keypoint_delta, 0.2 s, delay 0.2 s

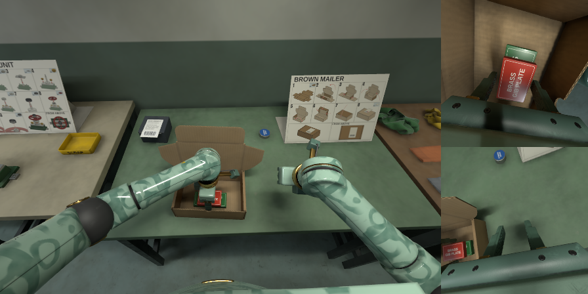R 216 513 312, 3 85 53, 100 0 -6, 40. L -39 635 299, -1 100 0, -5 0 -100, 69. Base. Camera 670, 0 76 65, 100 0 0

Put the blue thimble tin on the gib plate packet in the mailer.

R501499504471501501529501497 L495436497 B500500500
